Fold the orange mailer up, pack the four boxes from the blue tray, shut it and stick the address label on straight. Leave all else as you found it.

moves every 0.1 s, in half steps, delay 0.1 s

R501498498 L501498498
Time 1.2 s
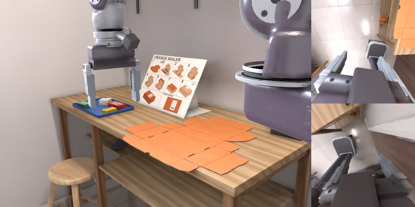C515 R669539450501600500590499544094e648422420 L476542408500600500590500543094e510431382

B500502498
B501506494
B502512488
B503518482
B504524476
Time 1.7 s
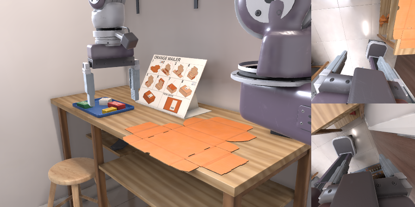C515 R668540446500600500591499541094e646422417 L474542411499600500591501540094e507431383

B505530470
B507536464
B508541459
B509546454
B510551448
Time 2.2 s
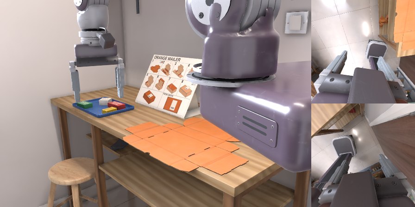C515 R659539431501600500596499529094e634422405 L462542422499600500596501528094e491431390

B511556444
R496498499 B512560440
B513563437
B514566433
B515569430
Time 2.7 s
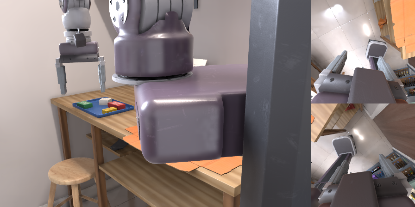C515 R644539411501600500600499510094e617422393 L448542441500600500600500509094e474431402

B516572428
B516574426
B516574425
B517575424
B517575424
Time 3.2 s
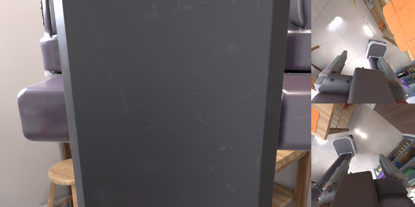C515 R617539390501600500599499483094e587422380 L436542470500600500598500482094e451431426

B517575424
B516574425
B516573426
L500500500 B516571428
B515569430
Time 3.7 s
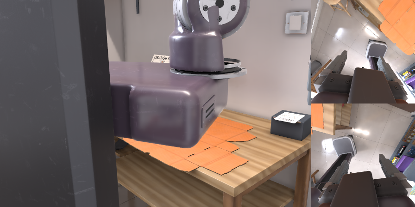C515 R582539376501600500589499455094e547422375 L433542506500600500589500454094e433431463

B514567433
B513563436
B512559440
B511555444
B511552448
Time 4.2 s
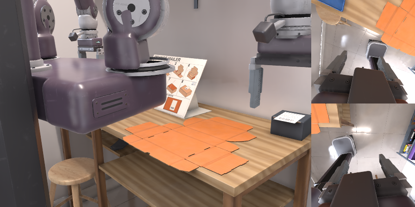C515 R556539373501600499578499437094e524422378 L437542531500600500577500436094e428431485

B509547453
B508542459
B507536464
B506530470
B504524475
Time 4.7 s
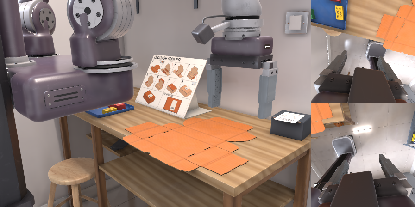C515 R535539375501600499566499425094e502422386 L444542550500600500566500425094e428431509

B503518482
B502513488
B501506494
hold
hold
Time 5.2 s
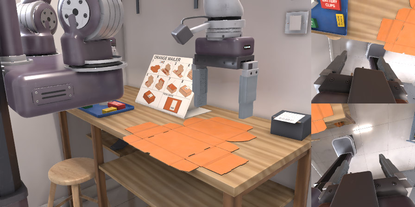C515 R530539375501600499563499423094e497422388 L446542554500600500563500422094e428431514

hold
hold
hold
R503508525 L516512490
R509520550 L538526474
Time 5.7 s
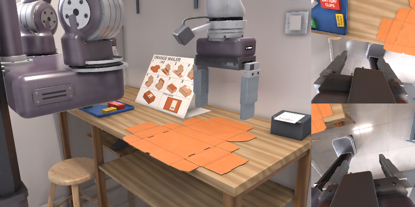C515 R531539375501600499563499423094e497422388 L446542553500600500563500422094e428431514

R516534576 L561540461
R522542596502500501500 L577548454
R525548611 L588558447500500500500
R524550618 L594562442
R525550621504500501500 L595562440
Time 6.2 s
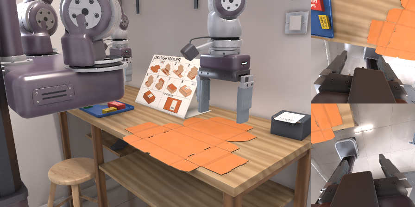C515 R537551401500600499563499423094e510430401 L468556541499600501563501422094e445440513

R523550623 L595562440
R523550623 L595562440501500498500
R523550620 L595562440
R523550623504500501500 L595562440
R523550623 L594564442500498497500
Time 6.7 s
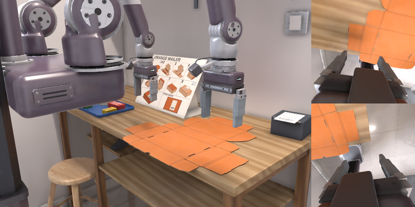C515 R543563429499600500563501423094e519440418 L491571527498600501563502422094e462452509

R523550623506500499500 L589568451
R523550623 L584572461
R526548622 L567572479
R525550621504500501500 L549568495
R525558614 L532556505
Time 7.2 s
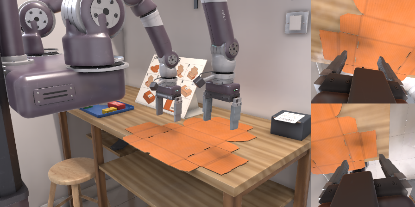C515 R550577461498600501563502423094e523457438 L512590518498600501564502423094e477472502

R528564601504498501500 L519540508
R530564579 L509520505
R530560556
R523550536504500498500
R517538521
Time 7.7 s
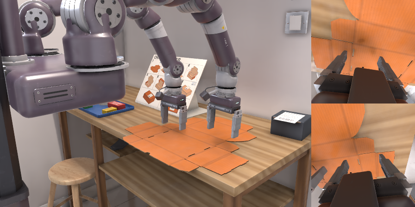C515 R558593482496600502564504423094e525480451 L516597519499600501564502423094e480483502

R508520509
R503506502
hold
hold
hold
hold
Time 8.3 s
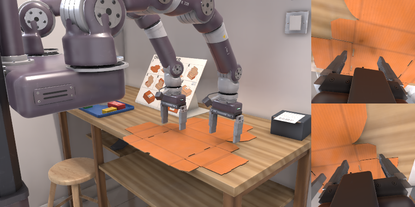C515 R560597484497600503564505423094e526488451 L516597519499600501564501423094e480483503

hold
R496496499 L498496499
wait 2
R498498499
hold
R502506497 L503506500
R509522495 L512520501
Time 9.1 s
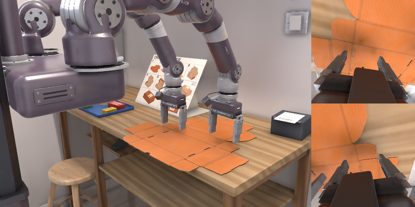C515 R560597484497600504564505423094e526488451 L516597519499600501564501423094e480483502

R512534494 L514530501
R508538496 L510534500
R501530498 L503528500
R497522498 L500520500
R496512499 L498514499
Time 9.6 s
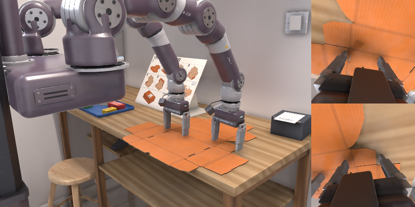C515 R562605483497600503564505423094e527496451 L518604520499600501564502423094e481491502

L497512498
L496514499
hold
hold
R492500507 L496514499
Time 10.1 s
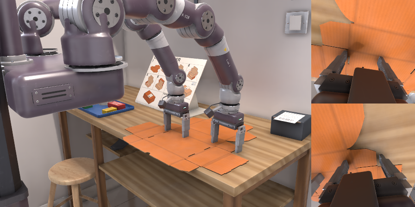C515 R562606483498600503564504423094e527498451 L519605520500600500564500423094e481493503

R487498513 L494516501
R486498515
R491496511
R491496511
R493492509
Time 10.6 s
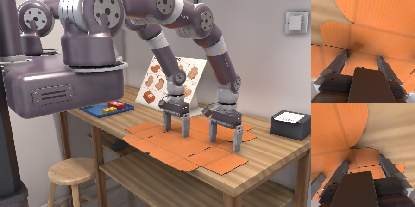C515 R560606484498600503564504423094e526498452 L519605520500600500564500423094e481493503

R491488511
R491486511
R491482511
R490478510
R487476513
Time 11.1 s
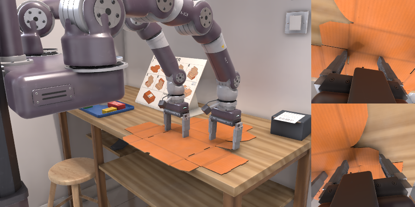C515 R560603485498600502564503423094e526495453 L519605520500600500564500423093e481493503

R485474516
R482472519
R480470522
R476472527
R474474530503500505500
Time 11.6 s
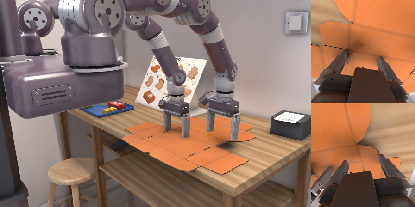C515 R558596487499600502564502423094e524488454 L519605520500600500564500423093e481493503

R470476535
R466482537506500505500
R466490537506500505500
R468502534505500507478
R472516529507500508500
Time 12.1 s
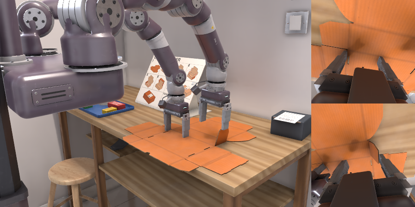C515 R552589495498600504563504423094e520483457 L519605520500600500564500423093e481493503

R475530526508500509460
R480544520508500509479
R485552513508500509481
R490554513511500509500
R493548509511500509500
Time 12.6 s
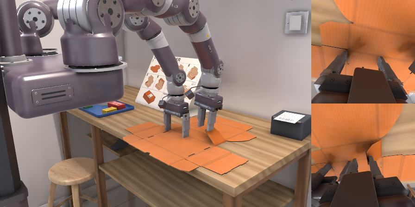C515 R546597502492599509563512423032e518493459 L519605520500600500564500423093e481493503

R495532503
hold
hold
hold
hold
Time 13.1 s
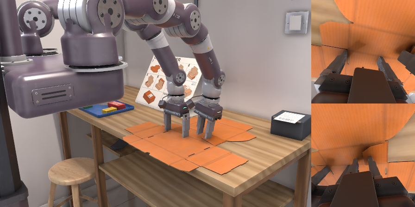C515 R545603503489599513563517424032e519497459 L519605520500600500564500423093e481493503

hold
R502500501
hold
R502502501
hold
hold
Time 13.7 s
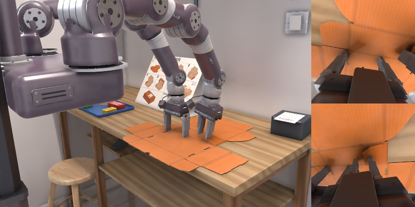C515 R545603503489599513563517424032e519497459 L519605520500600500564500423093e481493503

R505470494497500498490
R512444484494500495500
R529436467491500493500
R539446450489500491500
R541450448486500489500
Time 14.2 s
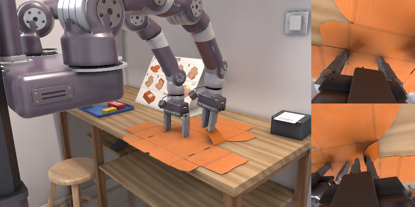C515 R549593498493599509563511423022e520488458 L519605520500600500564500423093e481493503

R526454454483496486500
R479468458487476490500
R436482458494452495540
R413492455497432500540
R409494454497422500540
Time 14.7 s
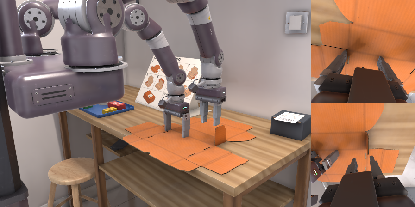C515 R546585486501600501579500439055e518474455 L519605520500600500564500423093e481493503

R409494454499418502530
R409494454500416500500
R411494455504416495500
R415494459509420489500
R430500466509434489500
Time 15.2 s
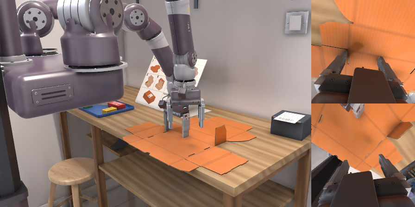C515 R520583474504600505599495515092e505460454 L519605520500600500564500423094e481493503

R446508475510448490500
R455514483509456492500
R458516485507460491500
R467522490507470491500
R478526496507478491500
